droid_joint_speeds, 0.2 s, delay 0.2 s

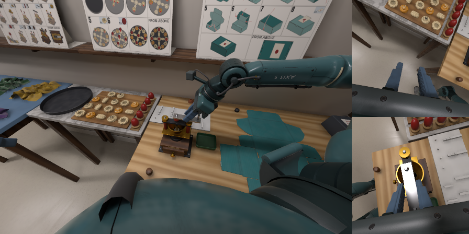R joints 115 70 -115 131 -84 53 1, 391 -176 209, 26 44 -86, 85 -52 -1, 25. L joints 66 90 -46 131 -90 77 25, 395 325 282, 48 -15 -86, -30 -95 0, 32. Torso joints 441. Base. Head -20 46. Camera 105 -27 530, 66 -24 -72, -34 -94 0

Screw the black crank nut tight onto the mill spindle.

[0.21, 0.18, 0.20, -0.05, 0.37, 0.34, -0.18, 0.64, 0.00, 0.00, 0.00, 0.00, 0.00, 0.00, 0.00, 0.71, 0.000, 0.000, 0.000, 0.00, 0.00, 0.00]
